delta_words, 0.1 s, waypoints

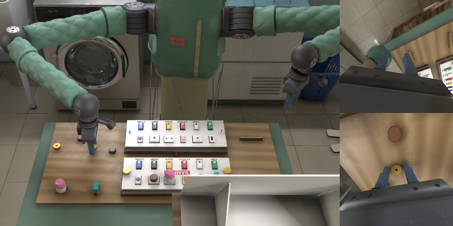R -271 1206 1100, 0 100 0, 2 0 -100, 40. L 467 1053 1191, 0 100 0, -65 0 -76, 38. Base. Camera 1232, 1 68 73, 100 -2 0

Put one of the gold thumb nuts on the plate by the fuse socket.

R right 0 tipaway 0 close 24 L right 0 tipaway 0 B500500500
